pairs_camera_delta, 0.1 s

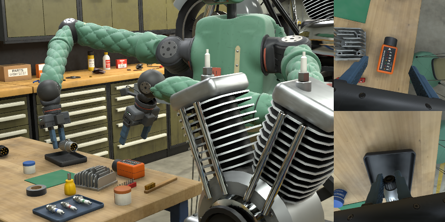R -408 129 1933, 19 98 2, 71 -15 69, 23. L -109 87 1663, -30 82 48, 70 -16 70, 85. Camera 517, -3 -98 -18

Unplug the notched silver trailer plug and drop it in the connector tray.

R: position x=+0 y=+22 z=+3 rotation rx=-0.1 ry=+0.0 rz=+0.0 grip=-23 | L: position x=+0 y=+0 z=+0
